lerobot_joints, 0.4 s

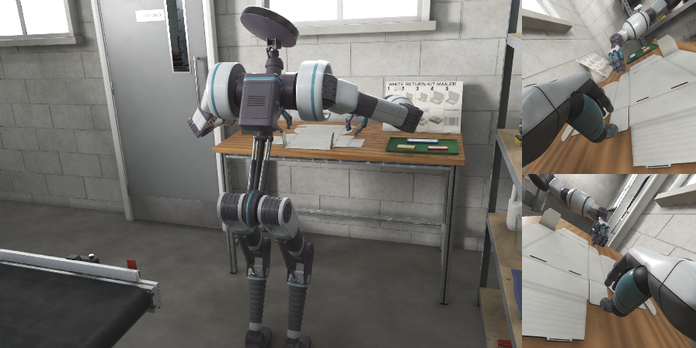R joints 89 43 -61 67 126 -60 -75, 864 -200 865, 10 42 -90, 22 88 43, 28, tips 22 34 153, 30 82 154, 6 83 154. L joints 80 40 -43 71 112 -65 -67, 855 201 865, 11 -41 -90, -25 87 -43, 28, tips 22 -34 154, 30 -82 155, 6 -82 154. Torso joints 413. Base. Camera -1723 -639 1519, 88 34 -33, 34 -94 -5
{"right_j1.pos": 89.3, "right_j2.pos": 42.7, "right_j3.pos": -61.2, "right_j4.pos": 67.1, "right_j5.pos": 126.1, "right_j6.pos": -60.2, "right_j7.pos": -74.6, "right_grip.pos": 23, "right_thumb_x.pos": 21.7, "right_thumb_y.pos": 34.2, "right_thumb_z.pos": 153.3, "right_index_x.pos": 29.6, "right_index_y.pos": 82.3, "right_index_z.pos": 154.3, "right_middle_x.pos": 6.0, "right_middle_y.pos": 82.5, "right_middle_z.pos": 154.3, "left_j1.pos": 79.6, "left_j2.pos": 39.7, "left_j3.pos": -43.4, "left_j4.pos": 70.8, "left_j5.pos": 111.7, "left_j6.pos": -64.5, "left_j7.pos": -67.3, "left_grip.pos": 24, "left_thumb_x.pos": 21.6, "left_thumb_y.pos": -33.5, "left_thumb_z.pos": 153.6, "left_index_x.pos": 29.8, "left_index_y.pos": -82.0, "left_index_z.pos": 154.6, "left_middle_x.pos": 5.8, "left_middle_y.pos": -82.1, "left_middle_z.pos": 154.2, "t1.pos": 413.1, "forward.pos": 0.0, "left.pos": 0.0, "turn_left.pos": 0.0}

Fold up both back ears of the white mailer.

{"right_j1.pos": 88.5, "right_j2.pos": 41.7, "right_j3.pos": -61.9, "right_j4.pos": 66.1, "right_j5.pos": 126.3, "right_j6.pos": -59.2, "right_j7.pos": -75.9, "right_grip.pos": 24, "right_thumb_x.pos": 21.2, "right_thumb_y.pos": 33.6, "right_thumb_z.pos": 153.3, "right_index_x.pos": 29.6, "right_index_y.pos": 82.4, "right_index_z.pos": 154.3, "right_middle_x.pos": 6.0, "right_middle_y.pos": 82.6, "right_middle_z.pos": 154.3, "left_j1.pos": 79.1, "left_j2.pos": 39.1, "left_j3.pos": -44.4, "left_j4.pos": 69.8, "left_j5.pos": 112.0, "left_j6.pos": -63.4, "left_j7.pos": -68.7, "left_grip.pos": 24, "left_thumb_x.pos": 21.7, "left_thumb_y.pos": -33.4, "left_thumb_z.pos": 153.7, "left_index_x.pos": 29.8, "left_index_y.pos": -82.1, "left_index_z.pos": 154.6, "left_middle_x.pos": 5.8, "left_middle_y.pos": -81.7, "left_middle_z.pos": 154.3, "t1.pos": 413.8, "forward.pos": 0.0, "left.pos": 0.0, "turn_left.pos": 0.0}
